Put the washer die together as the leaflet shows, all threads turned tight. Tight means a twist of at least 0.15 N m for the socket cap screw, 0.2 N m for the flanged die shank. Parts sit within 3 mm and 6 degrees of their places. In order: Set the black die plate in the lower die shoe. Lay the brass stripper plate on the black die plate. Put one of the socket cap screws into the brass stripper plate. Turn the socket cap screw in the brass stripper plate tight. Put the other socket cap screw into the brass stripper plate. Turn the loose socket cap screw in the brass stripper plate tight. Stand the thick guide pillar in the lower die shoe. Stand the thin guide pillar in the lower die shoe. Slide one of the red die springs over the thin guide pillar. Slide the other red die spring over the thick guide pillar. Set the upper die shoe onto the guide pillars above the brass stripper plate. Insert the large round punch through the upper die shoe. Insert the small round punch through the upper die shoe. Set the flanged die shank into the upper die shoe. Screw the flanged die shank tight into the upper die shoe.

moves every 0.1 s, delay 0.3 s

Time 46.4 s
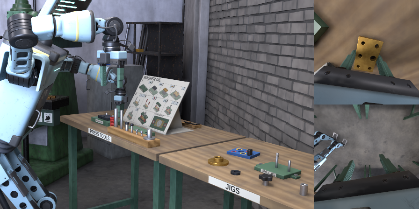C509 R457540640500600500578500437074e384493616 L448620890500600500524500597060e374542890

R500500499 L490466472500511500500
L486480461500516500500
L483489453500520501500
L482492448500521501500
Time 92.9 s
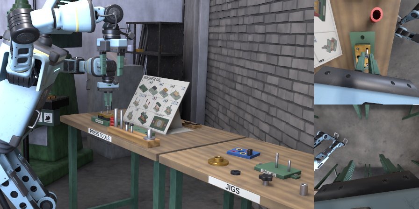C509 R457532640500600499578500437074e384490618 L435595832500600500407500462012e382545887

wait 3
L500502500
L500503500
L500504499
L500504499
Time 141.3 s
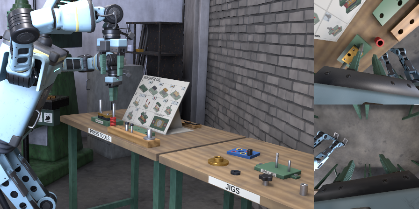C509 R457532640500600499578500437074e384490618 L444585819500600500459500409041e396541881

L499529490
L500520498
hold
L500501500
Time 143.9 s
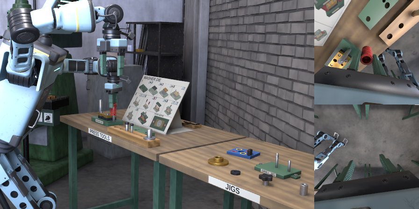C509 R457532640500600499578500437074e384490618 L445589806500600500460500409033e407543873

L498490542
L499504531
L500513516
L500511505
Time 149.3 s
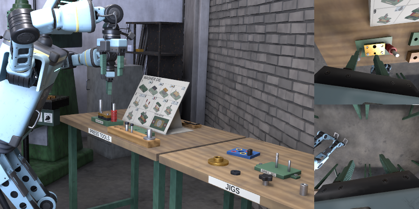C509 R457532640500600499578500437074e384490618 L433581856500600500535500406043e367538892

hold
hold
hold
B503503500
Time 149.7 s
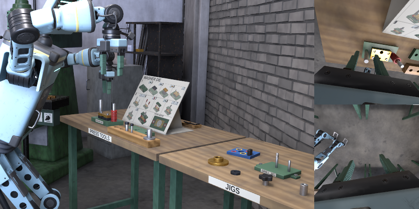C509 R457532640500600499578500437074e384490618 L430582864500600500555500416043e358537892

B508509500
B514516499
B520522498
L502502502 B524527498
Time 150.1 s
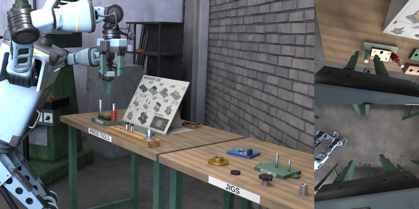C509 R458532640500600500578500437074e385490619 L430581864501600500554500416043e359537893

B527531499
B529533499
B530534498
B530534498
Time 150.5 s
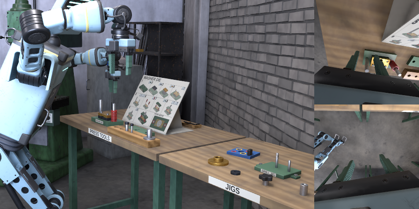C509 R466532651500600499578500437074e391490628 L439582875500600500554500416043e367537902

B528532498
B525529498
B522525499
B517519499
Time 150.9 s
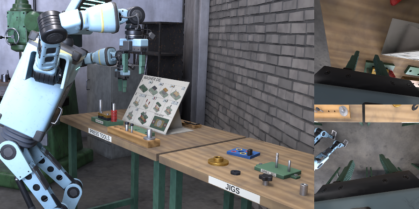C509 R478532666500600499577500437074e403490643 L452582890500600500553500415043e380537918

B512513499
B506507500
hold
hold
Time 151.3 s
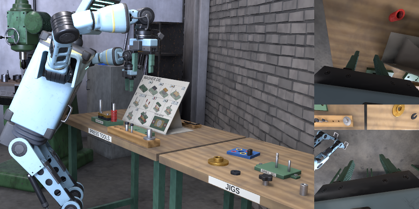C509 R486532677500600499577500436074e411490655 L461582901500600500553500415043e389537929

hold
hold
hold
hold
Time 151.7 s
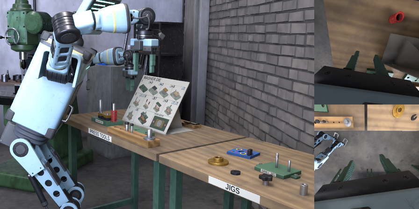C509 R486532677500600499577500436074e413490656 L461582901500600500553500415043e391537931

hold
L502500500500498500500
L513498499500491500500
L527497499500481500506
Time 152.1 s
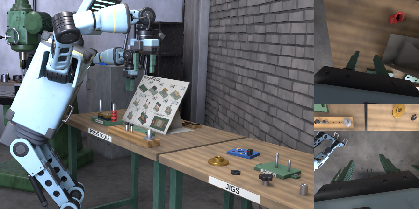C509 R486532677500600499577500436074e413490656 L462582901500600500553500415043e391537931

L543495499500470500500
L553494498500463500500
L557494497501460500500
L555497497501461500500
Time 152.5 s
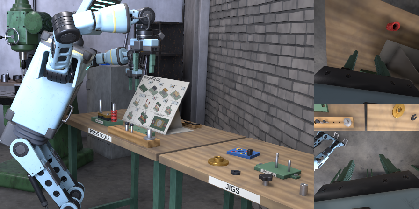C509 R486532677500600499577500436074e413490656 L470581901500600500569500428049e397538930

L548507498501465499500e541502482
L539521499501472499500e531504484
L524537500500483499500
L510548500500493499500
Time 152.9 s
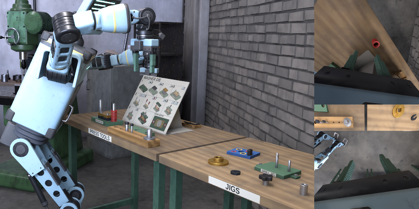C509 R486532677500600499577500436074e413490656 L493579900499600500597501477049e419541924

L502544501
L500531500
L499517500
L499506500500500500500
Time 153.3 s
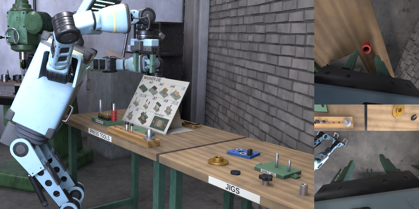C509 R486532677500600499577500436074e413490656 L502596900499600500600501499049e428545919

hold
hold
hold
L500508500
L500517500
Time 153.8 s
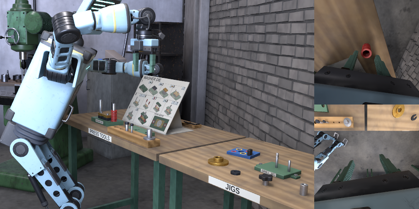C509 R486532677500600499577500436074e413490656 L502602900500600500600500499049e427548919

L499521500
L499518501
L500511500
L500504500500500500460
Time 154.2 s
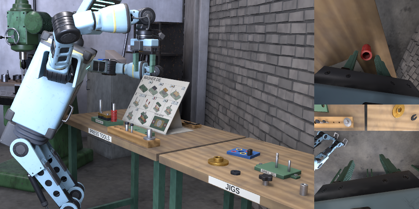C509 R486532677500600499577500436074e413490656 L502606899500600500600500499049e427549919

L500500500500500500460
L500500500500500500460
L500500500500500500490
L500498500500500500490
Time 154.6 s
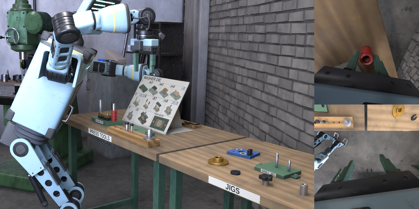C509 R486532677500600499577500436074e413490656 L502610900500600500600500499035e427551919

L500491500500500500490
L500482500
L500474500
L500470500
L500473500
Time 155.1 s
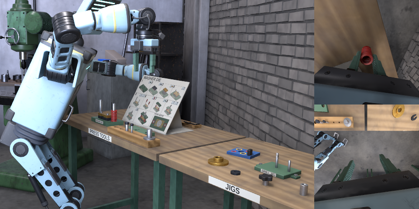C509 R486532677500600499577500436074e413490656 L502609900500600500600500499033e427550919

L500481500
L500491500
hold
L500499499
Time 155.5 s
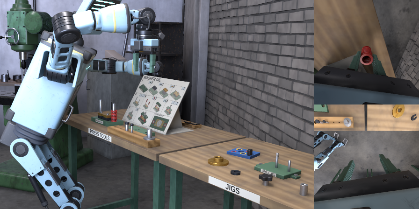C509 R486532677500600499577500436074e413490656 L502598900500600500600500499033e427547919

hold
hold
hold
L500488500
L499475501
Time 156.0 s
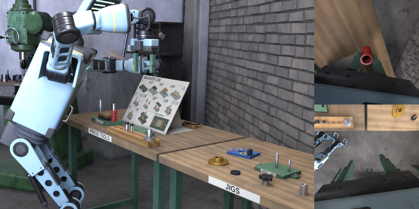C509 R486532677500600499577500436074e413490656 L502595900500600500600500499033e427546919

L494465503
L485464505e489485507
L472475510
L460489515
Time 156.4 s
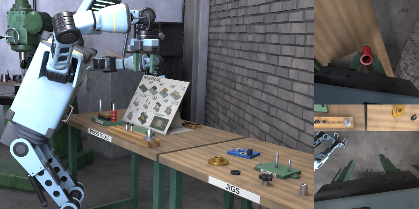C509 R486532677500600499577500436074e413490656 L501588900500600500600500499033e427544919

L453499517
L450503518
L450505518
L453505517500500500500
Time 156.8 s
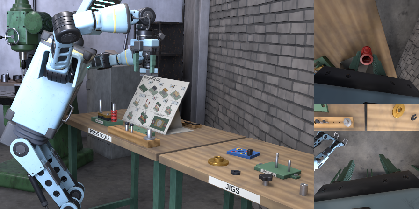C509 R486532677500600499577500436074e413490656 L488579905500600500600500499033e417540925

L462503514
L473502510
L487501504
hold
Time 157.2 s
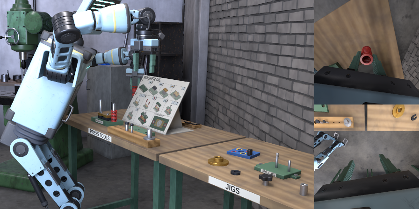C509 R486532677500600499577500436074e413490656 L467582912501600501600499499033e395538931

hold
hold
hold
B499498500
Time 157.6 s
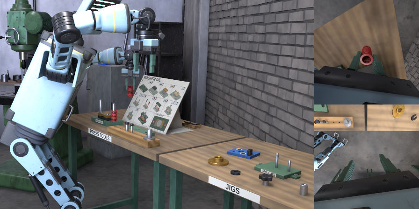C509 R486532677500600499577500436074e413490656 L462582914500600500600500499033e387536931

B498493500
B496488500
B495484500
B493480500
B492476499
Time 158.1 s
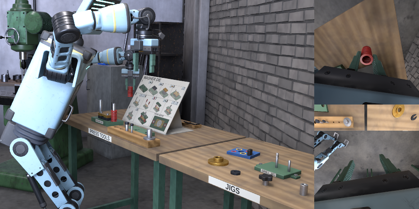C509 R486532677500600499577499436074e413490655 L462582913500600500600500499033e386536930

B491472499
B490470500
B489467500
B489465499
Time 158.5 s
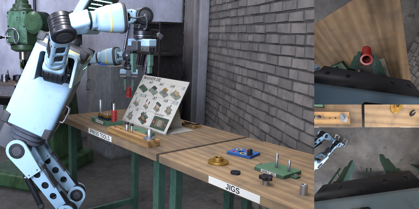C509 R484532668500600499577500436074e410490647 L459582905500600500600500499033e384536921

B488464499
B488463500
B488463500
B488464499
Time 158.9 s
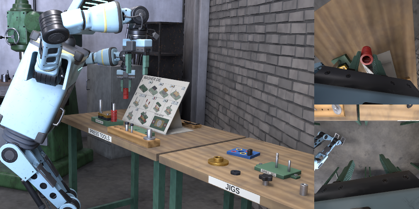C509 R479532653500600499577500436074e406490632 L456582890500600500600500499033e381536907

L500500501 B488464499
B489466500
B489468500
B490471500
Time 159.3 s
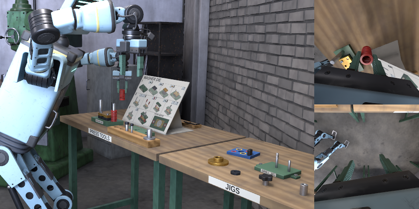C509 R475532636500600499577500436074e401490616 L451582873500600500600500499033e376536890

B491474499
B493477499
B494481500
B495485500
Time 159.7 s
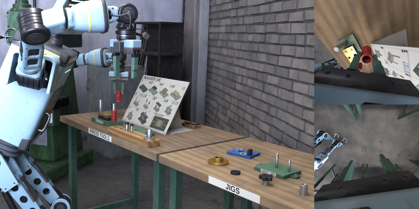C509 R470532621500600499577500436074e397490601 L447582859500600500600500499033e372536876

B497490500
B499495500
hold
hold
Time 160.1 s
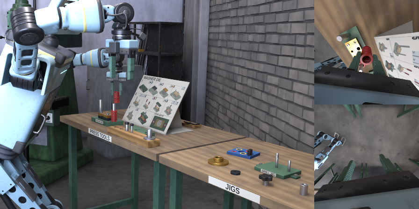C509 R468532612500600500577500436074e394490592 L445582850500600500600500499033e370536867

hold
hold
hold
hold
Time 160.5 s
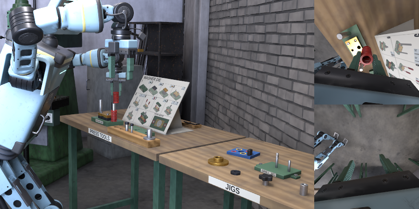C509 R468532612500600499577500436074e394490591 L445582849500600500600500499033e370536866

hold
L491496503500496500500
L480491506500491500500
L470485509500487500500
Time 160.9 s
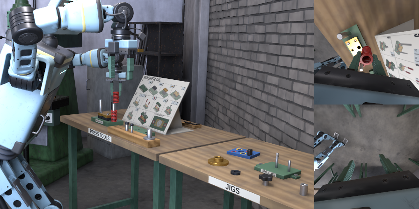C509 R468532612500600499577500436074e394490591 L445582849500600500600500499033e370536866

L463483511500484500500
L461485513500483500500
L465489511499485500500
L476500507499490501500
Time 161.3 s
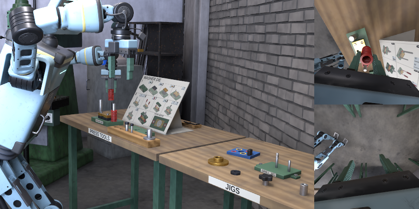C509 R468532612500600499577500436074e394490591 L435578852500600500599500514033e362534866

L489510504500495501500
L497510502
hold
hold
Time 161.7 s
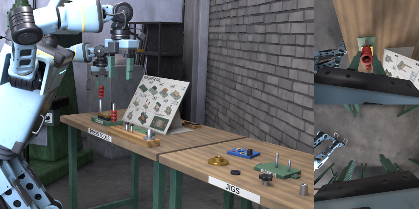C509 R467532612500600499577500436074e394490591 L422576856500600500595500532033e346530863

hold
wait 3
L500502501e499503500
L499506501e499504500
L499510501
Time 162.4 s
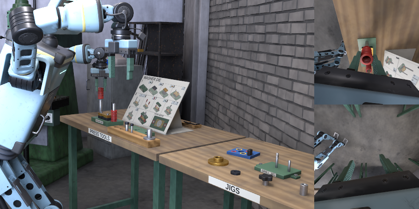C509 R468532612500600499577500436074e394490591 L422577856500600500595500533033e345530863

L500513500
L500521500
L500527500
L500530500
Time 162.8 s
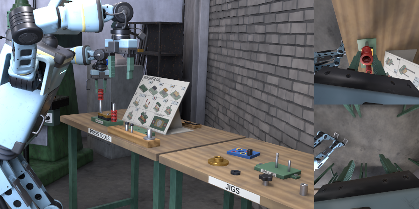C509 R468532612500600499577500436074e394490591 L422581857500600500595500533033e345531863

L500529500
L500529500
L500529500
L500522500
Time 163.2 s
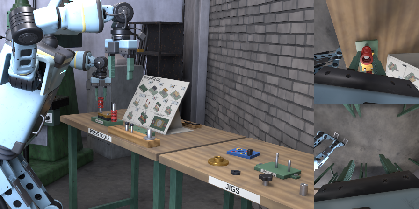C509 R468532612500600499577500436074e394490591 L422593857500600500595500533033e345530863

L499514499
L499506500
L500501500
hold
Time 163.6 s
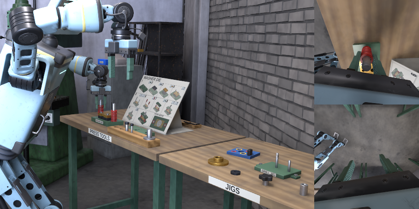C509 R468532612500600499577500436074e394490591 L422604857500600500595500533033e347530863

hold
L500500500500500500510
hold
hold
hold
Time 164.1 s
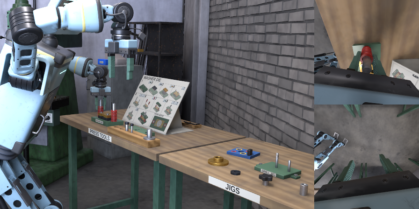C509 R468532612500600499577500436074e394490591 L422605857500600500594500533033e347530863

hold
L500499500
L500491500e497503500
L501477500e495503499
L502463498
L503453495500499500500
